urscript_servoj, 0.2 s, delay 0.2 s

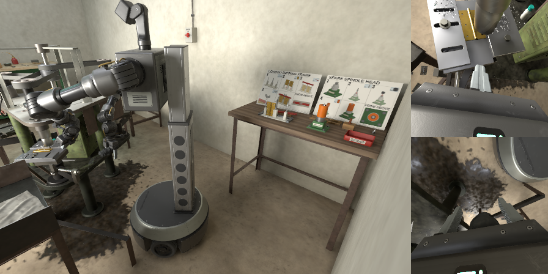R joints 62 15 -121 84 -40 -24 95, 417 -110 554, 7 12 -99, -86 51 0, 82. L joints 74 11 -117 83 -29 -43 -48, 621 44 704, 62 -17 -76, -27 -96 0, 0. Torso joints 687. Base. Camera -316 1129 1330, 5 -90 -44, -100 -5 0
servoj([1.0812, 0.2595, -2.1167, 1.4662, -0.6982, -0.4206, 1.6636]) # right
rq_move(66) # right
servoj([1.2922, 0.1946, -2.0447, 1.4450, -0.5061, -0.7539, -0.8341]) # left
rq_move(255) # left
set_torso([0.687])
set_base([0.000, 0.000, 0.0000])

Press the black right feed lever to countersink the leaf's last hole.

servoj([1.0475, 0.2404, -2.1522, 1.3909, -0.6374, -0.3956, 1.6273]) # right
servoj([1.2926, 0.1941, -2.0438, 1.4422, -0.5074, -0.7504, -0.8343]) # left
rq_move(254) # left
set_base([0.000, 0.000, 0.0002])
